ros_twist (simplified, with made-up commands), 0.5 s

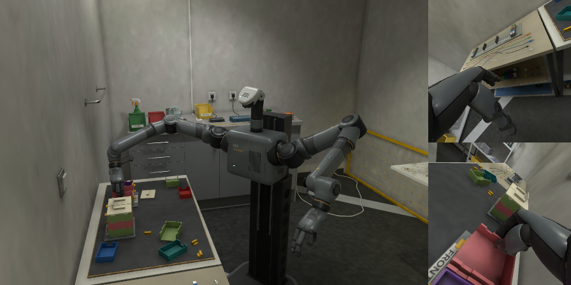R 539 -512 920, 0 3 -100, 56 83 2, 0, tips 17 40 123, 24 55 124, 6 54 124, -13 42 56. L 421 467 976, 0 0 -100, -100 9 0, 96, tips 17 13 122, 29 -106 123, 6 -107 125, -13 -40 67. Base. Camera 1412 898 1681, -72 -63 -29, -65 76 -1

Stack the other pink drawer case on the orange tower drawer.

right_twist: {linear: {x: 0.000, y: 0.001, z: -0.015}, angular: {x: 0.00, y: -0.01, z: 0.00}}
right_gripper: {position: 0.000}
right_thumb: {thumb_x: 0.000, thumb_y: 0.000, thumb_z: 0.000}
right_index: {index_x: 0.000, index_y: 0.000, index_z: 0.000}
right_middle: {middle_x: 0.000, middle_y: 0.000, middle_z: 0.000}
right_ring: {ring_x: 0.000, ring_y: 0.000, ring_z: 0.000}
left_twist: {linear: {x: 0.000, y: 0.000, z: 0.000}, angular: {x: 0.00, y: 0.00, z: 0.00}}
left_gripper: {position: 0.096}
left_thumb: {thumb_x: 0.000, thumb_y: 0.000, thumb_z: 0.000}
left_index: {index_x: 0.000, index_y: 0.000, index_z: 0.000}
left_middle: {middle_x: 0.000, middle_y: 0.000, middle_z: 0.000}
left_ring: {ring_x: 0.000, ring_y: 0.000, ring_z: 0.000}
cmd_vel: {linear: {x: 0.000, y: 0.000}, angular: {z: 0.000}}
